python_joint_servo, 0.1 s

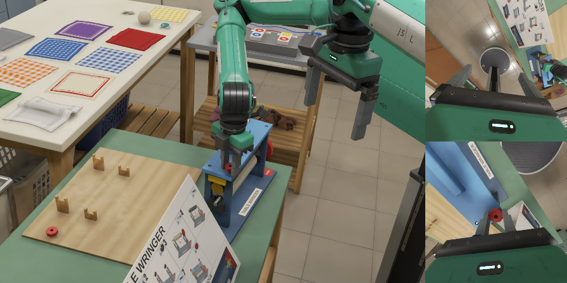R joints 52 69 -84 129 -120 76 -129, 376 -308 224, 0 0 -100, -21 98 0, 29. L joints 109 29 -82 118 113 -97 92, 420 57 593, 0 0 -100, 0 -100 0, 110. Torso joints 833. Base. Camera 952 572 999, -42 -72 -55, -87 48 4
right.servo_j([0.900, 1.208, -1.468, 2.252, -2.093, 1.320, -2.254])
right.gripper.move(0.029)
left.servo_j([1.898, 0.502, -1.434, 2.063, 1.965, -1.687, 1.605])
left.gripper.move(0.110)
torso.move(0.833)
base.move(0.000, 0.000, 0.000)

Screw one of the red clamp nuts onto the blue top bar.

right.servo_j([0.901, 1.204, -1.467, 2.239, -2.091, 1.315, -2.263])
right.gripper.move(0.000)
left.servo_j([1.897, 0.501, -1.435, 2.059, 1.964, -1.688, 1.602])
